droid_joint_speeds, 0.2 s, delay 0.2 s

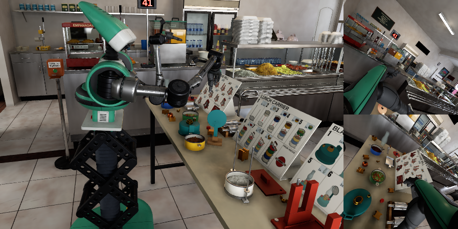R joints 85 13 -57 69 84 -81 -23, 556 50 280, 1 0 -100, 27 96 0, 96, tips 15 -27 114, 21 121 115, 4 122 116, -13 122 112, -28 117 92. L joints 52 -6 -1 138 115 90 -112, 404 378 532, 90 40 -17, 36 -91 -21, 96, tips 15 12 123, 21 -106 124, 4 -106 125, -13 -107 122, -28 -104 102. Torso joints 293. Base. Camera 145 -1313 646, 13 93 -35, 99 -13 2

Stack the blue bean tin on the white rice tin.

[0.00, 0.00, 0.00, 0.00, 0.00, 0.00, 0.00, 0.00, 0.000, 0.000, 0.000, 0.000, 0.000, 0.000, 0.000, 0.000, 0.000, 0.000, 0.000, 0.000, 0.000, 0.000, 0.000, 0.00, 0.00, 0.00, 0.00, 0.00, 0.00, 0.00, 0.00, 0.000, 0.000, 0.000, 0.000, 0.000, 0.000, 0.000, 0.000, 0.000, 0.000, 0.000, 0.000, 0.000, 0.000, 0.000, 0.000, 0.011, 0.146, 0.56]
